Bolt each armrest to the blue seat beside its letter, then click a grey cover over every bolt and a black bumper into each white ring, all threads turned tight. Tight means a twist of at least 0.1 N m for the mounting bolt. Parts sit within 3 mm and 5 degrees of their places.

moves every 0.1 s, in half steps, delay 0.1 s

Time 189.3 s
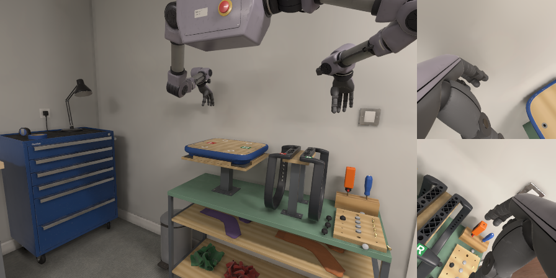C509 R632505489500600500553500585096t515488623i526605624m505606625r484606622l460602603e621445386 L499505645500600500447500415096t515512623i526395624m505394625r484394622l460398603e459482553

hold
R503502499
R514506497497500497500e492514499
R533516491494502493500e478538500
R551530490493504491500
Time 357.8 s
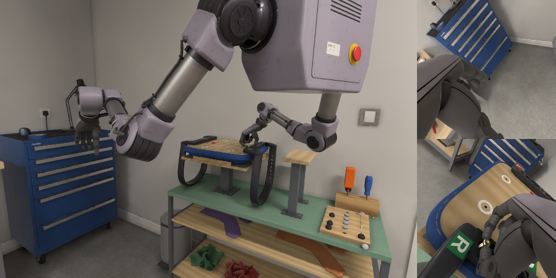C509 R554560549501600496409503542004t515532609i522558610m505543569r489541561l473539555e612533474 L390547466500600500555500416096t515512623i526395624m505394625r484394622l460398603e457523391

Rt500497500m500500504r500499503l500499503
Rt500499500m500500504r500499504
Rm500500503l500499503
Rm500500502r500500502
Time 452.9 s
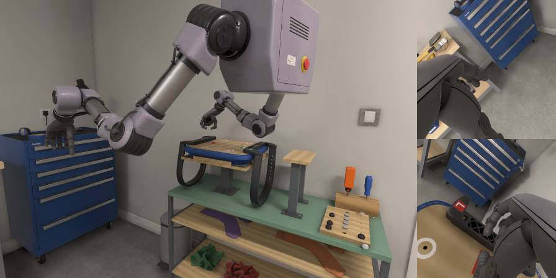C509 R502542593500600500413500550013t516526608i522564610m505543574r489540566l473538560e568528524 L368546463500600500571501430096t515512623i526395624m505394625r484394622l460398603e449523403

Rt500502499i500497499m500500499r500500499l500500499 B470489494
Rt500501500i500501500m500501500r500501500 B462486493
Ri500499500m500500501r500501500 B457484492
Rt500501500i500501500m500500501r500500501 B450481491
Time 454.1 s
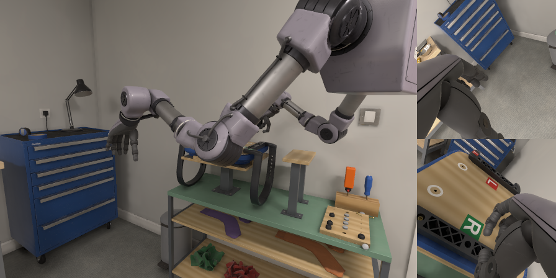C509 R582542564500600500418500557010t516529608i522564609m505544575r489540566l473538560e641528490 L437546446500600500565500424096t515512623i526395624m505394625r484394622l460398603e512523380

B439477489
B441478489
B446480490
B453483491
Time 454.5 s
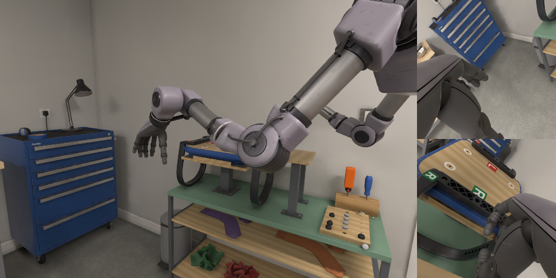C509 R611543552500600500420500560010t516529608i522564609m505544575r489540566l473538560e667528476 L462547438500600500562500422096t515512623i526395624m505394625r484394622l460398603e535523370

B460485493
B467487494
B474490495
B483494496
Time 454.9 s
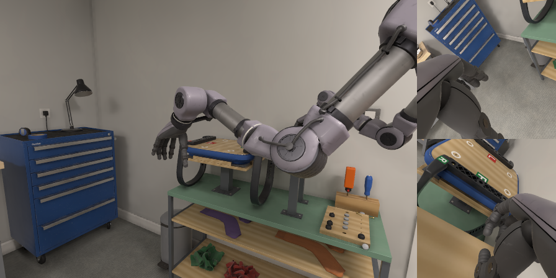C509 R627542544500600500421500561010t516529608i522564609m505544575r489540566l473538560e682528467 L476547434500600500561500421096t515512623i526395624m505394625r484394622l460398603e548523364

B491497498
hold
hold
hold
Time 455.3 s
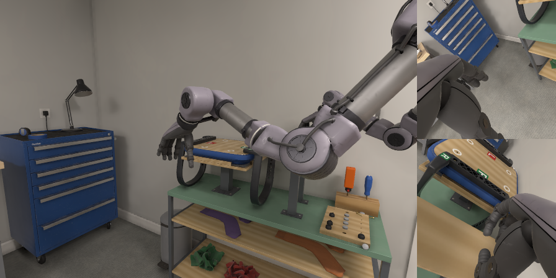C509 R629542543500600500421500561010t516529608i522564609m505544575r489540566l473538560e684528466 L478547433500600500560500420096t515512623i526395624m505394625r484394622l460398603e550523363

hold
hold
R514506491502496501500
R529514481506490500500
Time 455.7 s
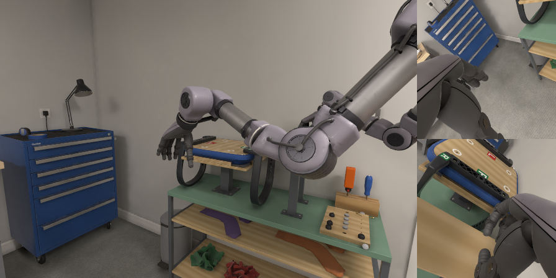C509 R630543543500600500420500561010t516529608i522564609m505544575r489540566l473538560e686528465 L477546433500600500560500420096t515512623i526395624m505394625r484394622l460398603e550523363

R552528464511484500500
R567540453511478500500
R577550444511474498500
R577556446513474499500
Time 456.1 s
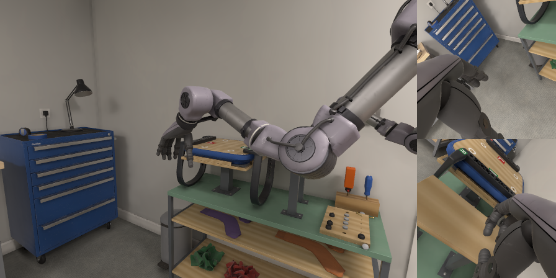C509 R643550534500600508413496548010t516529608i522564609m505544575r489540566l473538560e708530458 L478547433500600500560500420096t515512623i526395624m505394625r484394622l460398603e550523363

R572568446511474500500
R566578452509474499500
R558588460509476499500
R554594465510478502500
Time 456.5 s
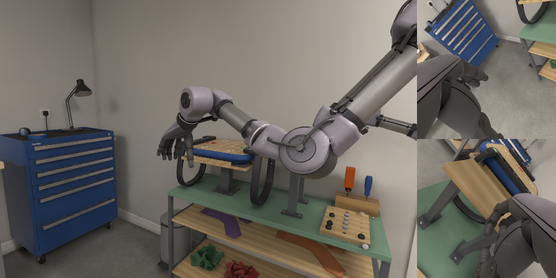C509 R657566525498599516405493531010t516529608i522564609m505544575r489540566l473538560e732525448 L478547433500600500560500420096t515512623i526395624m505394625r484394622l460398603e550523363

R553596467508478501500
R552594471508480501500
R551596475508482501500
R552598475508484501500
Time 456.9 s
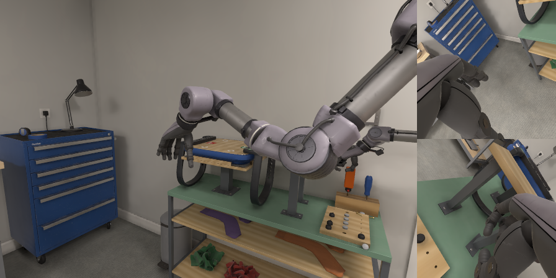C509 R668586519495597522402491516010t516529608i522564609m505544575r489540566l473538560e739522441 L478547433500600500560500420096t515512623i526395624m505394625r484394622l460398603e550523363

R554598476510486502500
R555596480510488502500
R558594484508488501500
R558594488509490499500
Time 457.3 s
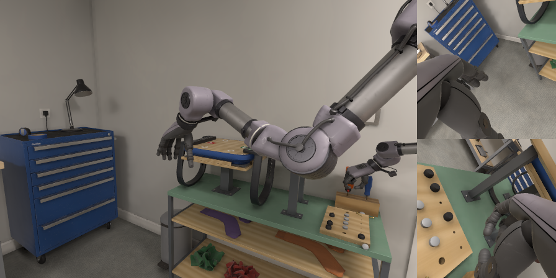C509 R680607515491596528401489506010t516529608i522564609m505544575r489540566l473538560e740523439 L478547433500600500560500420096t515512623i526395624m505394625r484394622l460398603e550523363

R552590492510492497500
R545584496507494498500
R529570498504496500500
R513552501503498499500
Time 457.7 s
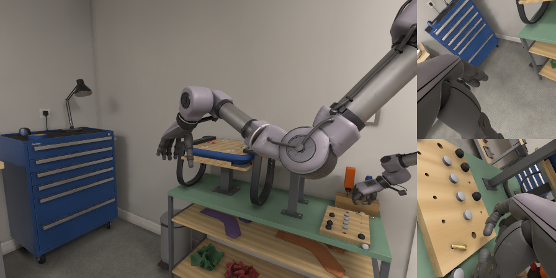C509 R690624514490594533401489502010t516529608i522564609m505544575r489540566l473538560e733526442 L478547433500600500560500420096t515512623i526395624m505394625r484394622l460398603e550523363

R502528501
R500512500
hold
hold
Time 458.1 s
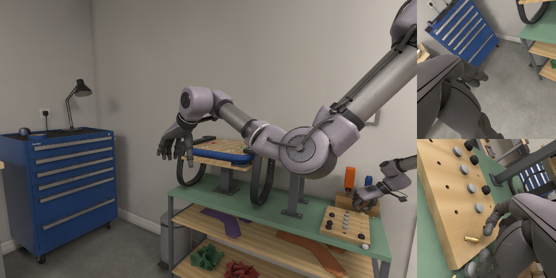C509 R690628514491594533401490501010t516529608i522564609m505544575r489540566l473538560e730528444 L478547433500600500560500420096t515512623i526395624m505394625r484394622l460398603e550523363

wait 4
R497500501
hold
hold
hold
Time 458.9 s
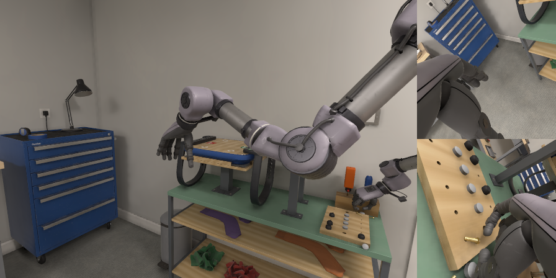C509 R689628514491594533401490501010t516529608i522564609m505544575r489540566l473538560e729528444 L478547433500600500560500420096t515512623i526395624m505394625r484394622l460398603e550523363

R492506503500496500500
R483512504500492500500
R481520505
R488524504500496500500
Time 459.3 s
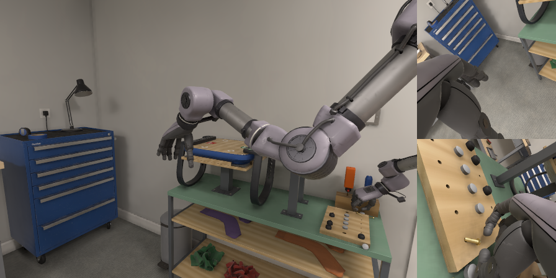C509 R687630515490594533401490498010t516529608i522564609m505544575r489540566l473538560e725529446 L478546433500600500560500420096t515512623i526395624m505394625r484394622l460398603e550523363

R494522500
R497514501
R500508500
hold
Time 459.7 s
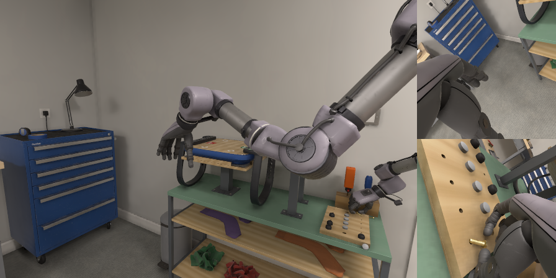C509 R686634515489594533401490497010t516529608i522564609m505544575r489540566l473538560e721530449 L478547433500600500560500420096t515512623i526395624m505394625r484394622l460398603e550523363

hold
Rt500501501i500499500
Rt500504501i500495500
hold
Ri500495500
Rt500502500i499495500
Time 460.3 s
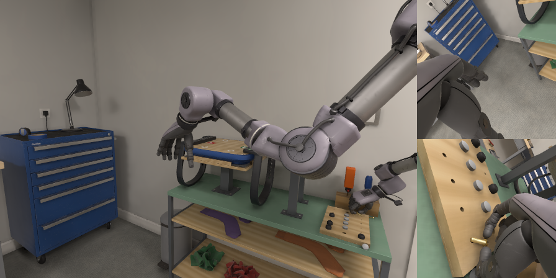C509 R686634515489594533401490497004t515533608i522559609m505544575r489540566l473538560e721530449 L478547433500600500560500420096t515512623i526395624m505394625r484394622l460398603e550523363

Rt500502500
Rt500503500i499496500
Rt501499500i500499500m500500499
Rt501501499i500499499m500500497r500501498l500500498
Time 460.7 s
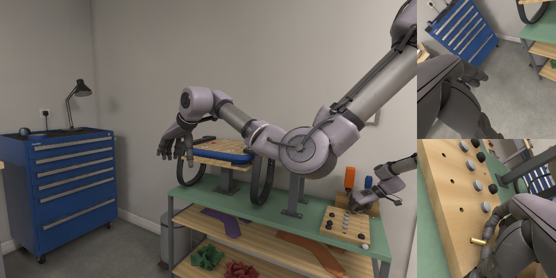C509 R686634515489594533401490497000t515534608i522555609m505544575r489540566l473538560e721530449 L478547433500600500560500420096t515512623i526395624m505394625r484394622l460398603e550523363

Ri500499499r500500497
Rt501503499i500497499m500500497r500500497l500500497
Rm500500497r500500497
hold
